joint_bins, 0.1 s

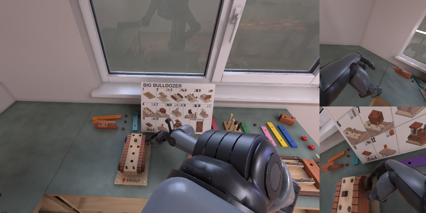R joints -36 29 11 110 52 -36 81, 388 -449 47, 64 63 -45, 32 -74 -59, 23, tips 15 17 124, 26 70 125, 6 45 64, -14 43 57. L joints 24 14 0 69 83 -60 -11, 642 97 135, -12 -88 -46, -97 21 -15, 35, tips 17 -11 123, 27 -81 125, 6 -44 75, -13 -41 67. Torso joints 766. Base. Head -58 42. Camera 94 -71 727, 40 -63 -67, -85 -53 0

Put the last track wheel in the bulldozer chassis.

128 128 128 128 128 128 128 22 128 128 128 128 128 128 128 128 128 128 128 128 128 128 128 128 128 128 128 93 128 128 128 128 128 128 128 128 128 128 128 128 128 128 128 128 128 128
